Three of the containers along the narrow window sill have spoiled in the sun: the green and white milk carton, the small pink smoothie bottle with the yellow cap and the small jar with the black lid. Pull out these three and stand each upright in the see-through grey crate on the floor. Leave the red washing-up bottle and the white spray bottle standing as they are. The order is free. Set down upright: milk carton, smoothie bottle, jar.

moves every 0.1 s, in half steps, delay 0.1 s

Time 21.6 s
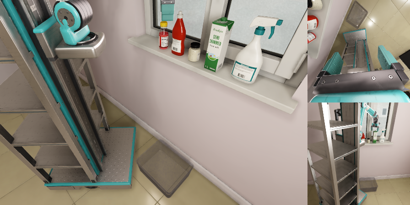C542 R512546418500600500500500400094e444460431

hold
R507502504500496498500
R521506506501490494500
R538512512501482488500
R556516518501476484500
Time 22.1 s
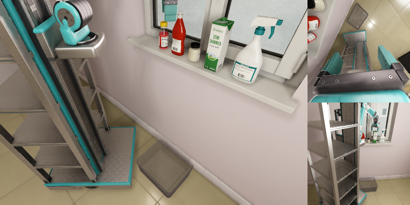C542 R515547419503600500505500400094e445460431

R567518522502472480500
R571518523504468480500
R573518523506468479500
R573520523506468479500
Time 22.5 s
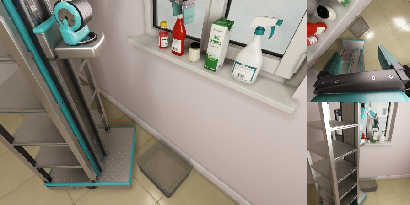C542 R529550424516599505527500404094e453462430

R570520525508468479500
R574520528510468480500
R574520526510470480500
R572518527512470480500
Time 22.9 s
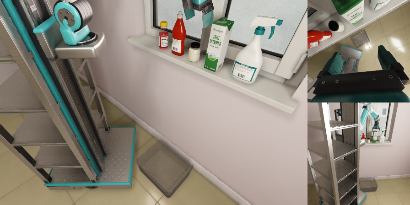C542 R545555430528595516549500413094e463467428

R568518527512470482500
R563518523512472484500
R547512520511480488500
R532510513508486491500
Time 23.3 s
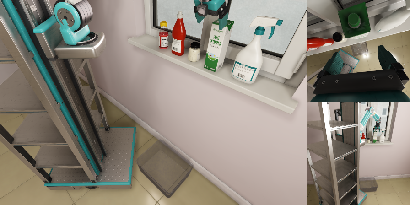C542 R559559435534589531566500425094e475474425

R517504508505492495500
R509502504503496496500
hold
R502500500
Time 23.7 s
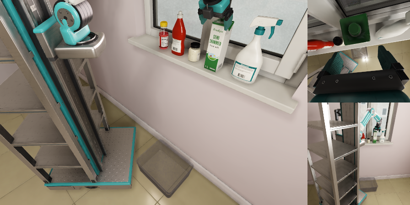C542 R563560437536587535570500429094e479478423

hold
hold
R500500502
R510510512
R522520523500498500500
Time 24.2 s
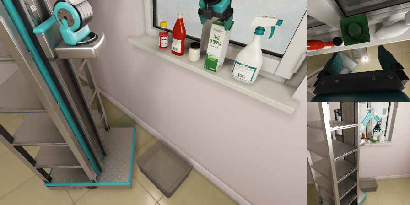C542 R563560437536586535570500429094e480478423

R534530534
R539534539500498500497
R539530539
R533524536500500500497
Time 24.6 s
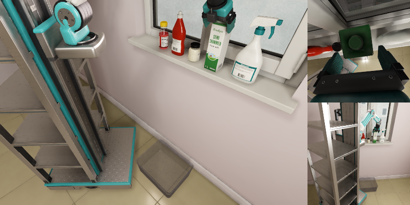C542 R570566443535587536571500430090e486484426

R526518530
R524516523500500500497
R514508513
R503502505500500500497
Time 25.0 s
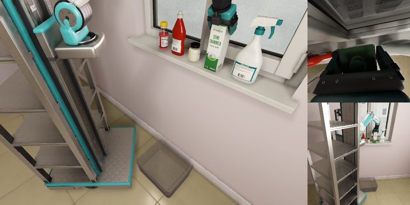C542 R576570450535587536571500430084e492490429

hold
R500500498500500500497
hold
R500500500500500500497
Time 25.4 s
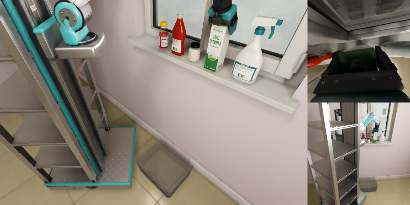C542 R577571450535587536571500430078e492490429

hold
R500498500500500500497
hold
R500500500500500498497
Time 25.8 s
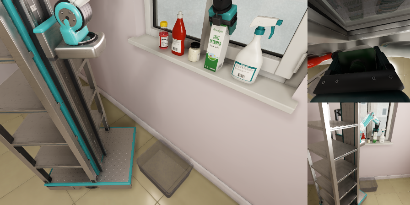C542 R577571450535587536571500430072e492490429

hold
R498500500500500500497
hold
R500500500500500500497
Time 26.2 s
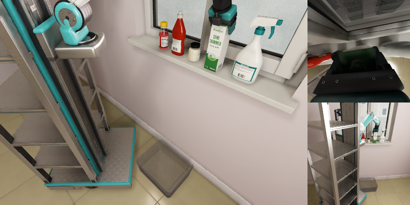C542 R577571450535586536571500430067e492490429

hold
hold
hold
R495482495500502500500
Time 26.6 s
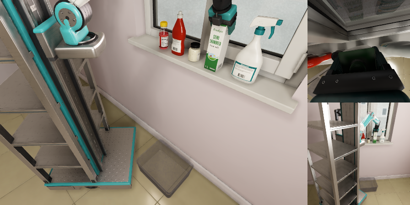C542 R576571450535586536571500430066e492490429

R485466485500504500500
R465462464500510500500
R446472446500520500500
R430480432500526500500
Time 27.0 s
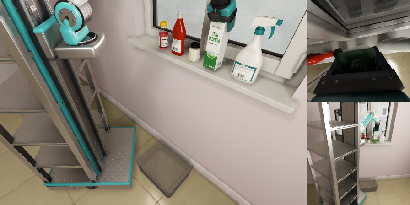C542 R573566447536587535569500427066e488485428

R426490425500530500500
R429508428500534502500
R432528433500536502500
R450556448500536502500
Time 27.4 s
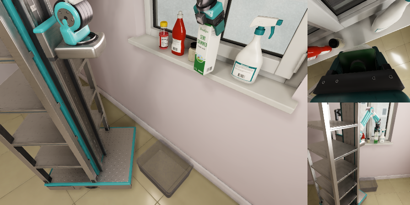C542 R558565431544586526550500414066e475474424

R463578462500538500500
R476592479500536500500
R483604484500536502500
R491606492500534502500
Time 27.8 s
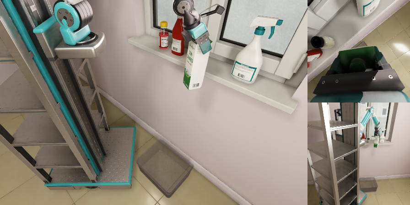C542 R549581422549586513525500403066e477476422

R493606496500532500500
R496608497500530500500
R498608500500530500500
R500610502500530500500
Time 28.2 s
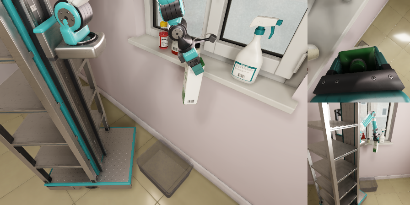C542 R548604421550586500501500400066e491490424

R500604502500528500500
R500606502500526502500
R502606502500524502500
R502604502500526500500
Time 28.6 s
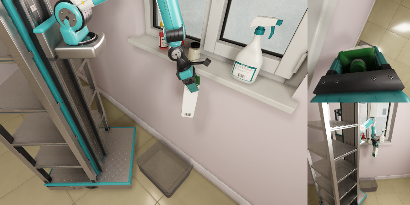C542 R548629421549587489479500402066e504510429

R501604504500526500500
R501606504500526500500
R501608504500526500500
R501606504500526500500
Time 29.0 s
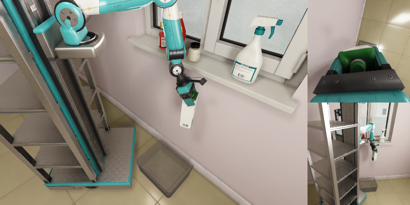C542 R548652421546586480461500408066e511533435

R501604504500526500500
R499606504500528500500
R499604506502528500500
R499600504502526502500
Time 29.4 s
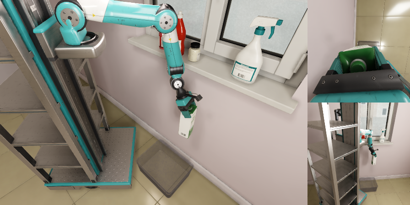C542 R549676422542586471443500418066e511558442

R499594504500524502500
R499568504500518500500
R499542504500512500500
R502520502
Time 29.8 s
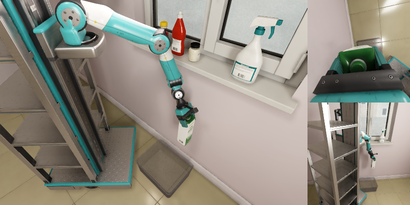C542 R548696423535587465429500429066e504581445

hold
hold
hold
R500500500
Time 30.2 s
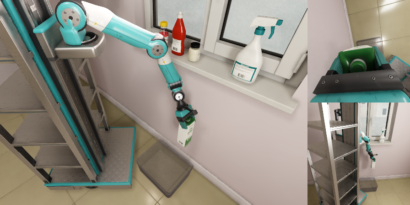C542 R549699423534587464428500431066e502585445

R500506500e502504500
R498514500e502512500
R500522502e502520500
R500530502e502528500
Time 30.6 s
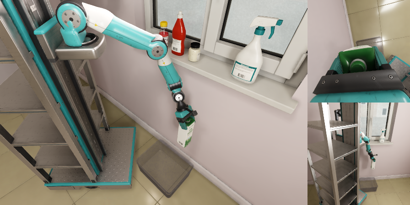C542 R549701423534587464428500431066e502587445

R500538500e502536500
R500544500e500544500
R500550500e496552499
R500550502e494552499
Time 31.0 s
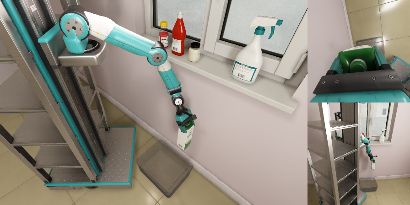C542 R549710423534587464428500431066e502596445

R502542500e498544500
R500538500e502538500
R500540500e502538500
R500540502e502538500
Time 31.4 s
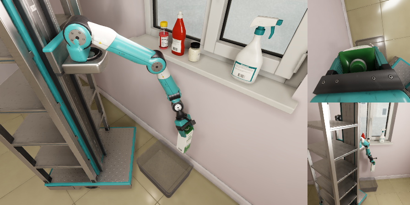C542 R549720423534587464428500431066e501607445

R500540502e502540500
R498538500e502536500
R500536500e504534499
R500538500e502538500
